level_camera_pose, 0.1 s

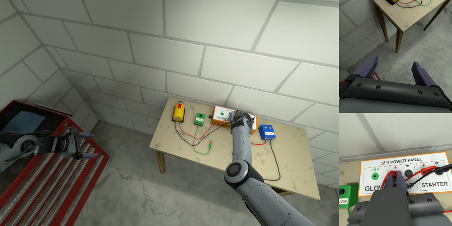R 417 827 532, 14 77 63, 98 0 -22, 11. L -375 690 275, 48 82 29, 40 9 -91, 94. Base. Camera 920, 0 83 56, 100 0 0
R604707383514577563598500478011 L406672319548582529540509409094 B500500500

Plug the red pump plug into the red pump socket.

R604706383514577563598500478026 L406673319
